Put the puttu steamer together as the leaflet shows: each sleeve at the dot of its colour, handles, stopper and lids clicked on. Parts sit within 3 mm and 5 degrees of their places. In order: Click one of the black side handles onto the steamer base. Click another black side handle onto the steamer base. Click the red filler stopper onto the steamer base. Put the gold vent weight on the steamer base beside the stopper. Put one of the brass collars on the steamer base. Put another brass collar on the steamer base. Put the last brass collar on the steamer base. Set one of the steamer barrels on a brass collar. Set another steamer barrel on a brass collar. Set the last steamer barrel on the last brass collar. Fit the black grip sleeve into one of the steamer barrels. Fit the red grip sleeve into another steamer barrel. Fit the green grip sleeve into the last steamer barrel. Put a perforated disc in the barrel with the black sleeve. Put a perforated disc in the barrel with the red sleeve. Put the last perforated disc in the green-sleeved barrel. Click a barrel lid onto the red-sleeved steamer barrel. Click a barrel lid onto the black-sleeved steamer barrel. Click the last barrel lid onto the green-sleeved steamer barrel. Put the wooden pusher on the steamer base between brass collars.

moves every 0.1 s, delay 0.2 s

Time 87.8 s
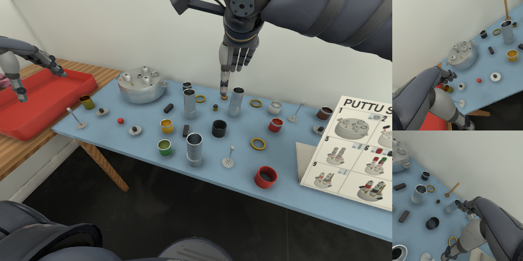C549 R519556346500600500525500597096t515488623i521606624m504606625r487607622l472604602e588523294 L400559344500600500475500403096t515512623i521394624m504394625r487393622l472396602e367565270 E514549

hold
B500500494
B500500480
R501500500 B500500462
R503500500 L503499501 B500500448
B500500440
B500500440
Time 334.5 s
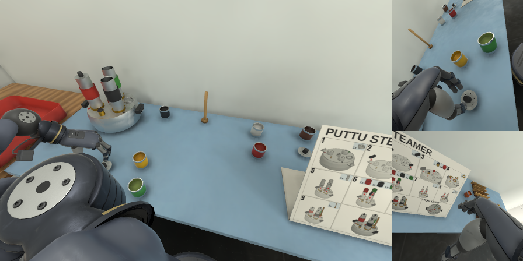C545 R641569245500600500564500577096t515488623i521606624m504606625r487607622l472604602e614552153 L412620336500600500406500465028t515475625i524432625m506432626r490460566l479461560e379559254 E540545

L500517501e498490506
L500514500e498489506
L500510500e499495505
L501505500e499496502
Re500502500 Le500499500
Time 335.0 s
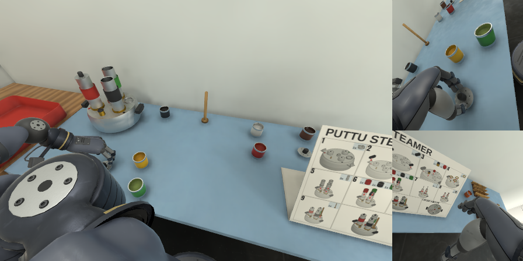C545 R641569245500600500564500577096t515488623i521606624m504606625r487607622l472604602e614552153 L412628336500600500406500465031t514476625i524431625m506430626r490460566l479461560e379557257 E540545

L500500500
hold
hold
hold
hold
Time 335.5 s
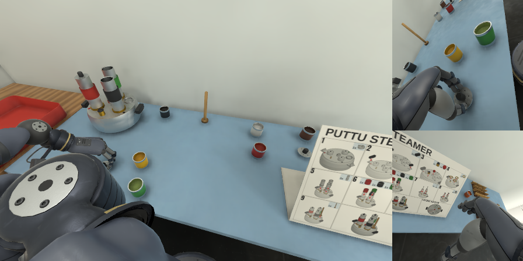C545 R641569245500600500564500577096t515488623i521606624m504606625r487607622l472604602e614552153 L413629336500600500406500465031t514476625i524431625m506430626r490460566l479461560e379556257 E540545

Lt501494500i500505500m500506500
hold
Lt500494500i500506500m500506500
Lt500495500i500506500m500506500
Lt500495500i500506500m500506500
Lt500495500i500506500m500506500
Lt500499500i500506500m500506500
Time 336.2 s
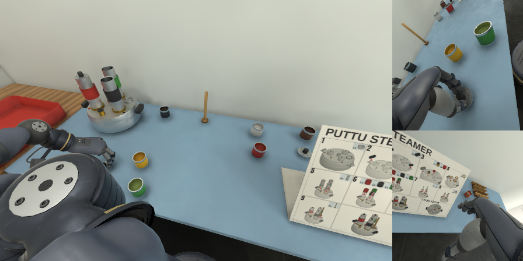C545 R641569245500600500564500577096t515488623i521606624m504606625r487607622l472604602e614552153 L413629336500600500406500465018t515470625i524437626m506437626r490460566l479461560e379556257 E540545

Lt500496498i499502499m500502498
Lt501490497i499503498m500503497r500500498l500500498
Lt501485495i499504498m500504497r500500497
L500494501i499505498l501500497
L500483502500499500500t501488496i499506498m499506498r500500497
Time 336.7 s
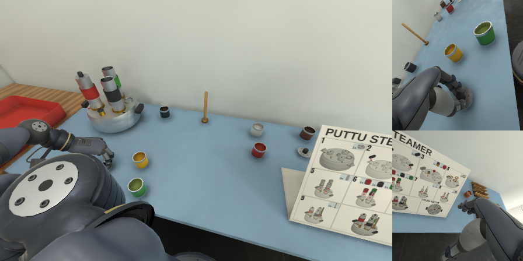C545 R641569245500600500564500577096t515488623i521606624m504606625r487607622l472604602e614552153 L413629336500600500406500465012t515468625i524441626m506441625r490460566l479461559e379556257 E540545

L500471507500498500500t501489497r500500497l501500498
L500462517500496500500l500500498
L500458526500494500500r500500497l500500498
L500458530500493500500
L500458532500492500500r500499497l500499498
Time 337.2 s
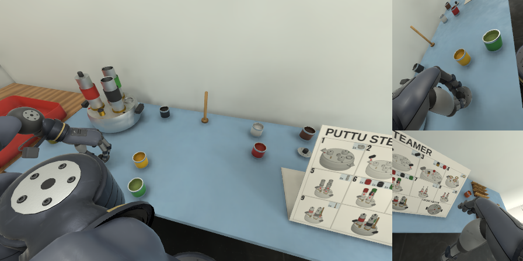C545 R641569245500600500564500577096t515488623i521606624m504606625r487607622l472604602e614552153 L412618340500600500407500462010t515466624i524441625m506441625r490460561l479460556e378552258 E540545

L500458533500492500500
L499459535500492500500
L499460535500491500500r500499498l500499498
L500460536500491500500
L500461536501491500500
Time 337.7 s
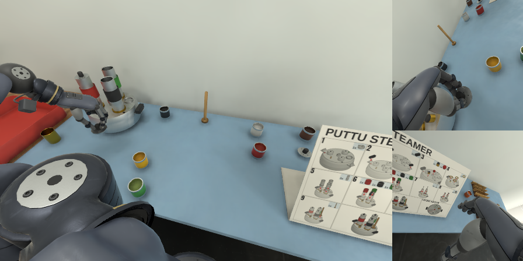C545 R641569245500600500564500577096t515488623i521606624m504606625r487607622l472604602e614552153 L412595357500600500414499449010t515466624i524441625m506441625r490459558l479459553e378545271 E540545

L500462537501491500500r499499499
L499462538500491500500
L499464540500491500500
L500466541501490500500
L500473542501490500500
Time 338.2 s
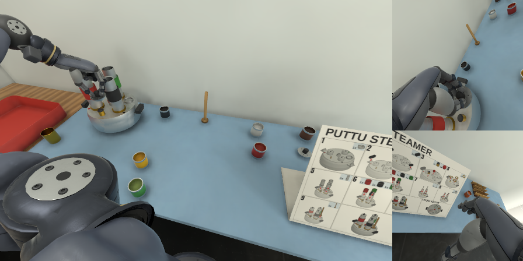C545 R641569245500600500564500577096t515488623i521606624m504606625r487607622l472604602e614552153 L412574377500600500424500436010t515466624i524441625m506441625r490458556l478459551e380538288 E540545

L499484542500490501500
L499499532500492501500
L500513516
L499515504501499500500
L499508499
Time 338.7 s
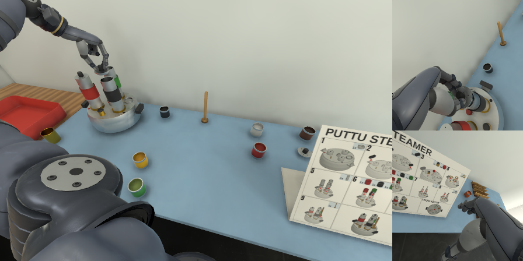C545 R641569245500600500564500577096t515488623i521606624m504606625r487607622l472604602e613552153 L412563398500600499436499423010t515466624i524441625m506442625r490458556l478459551e386538307 E540545

hold
hold
hold
L500501500
L500503500
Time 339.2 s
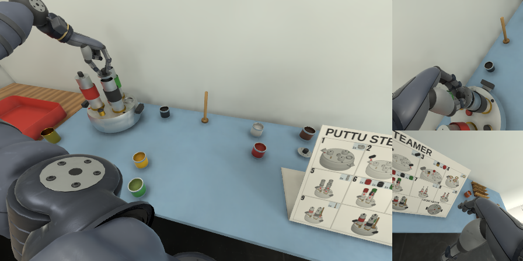C545 R641569245500600500564500577096t515488623i521606624m504606625r487607622l472604602e614552153 L412567399500600500437500423010t515466624i524441625m506442625r490458556l478459551e386538307 E540545

L500505500
L500505500501500499500
L499506500
L499505499
L500506499
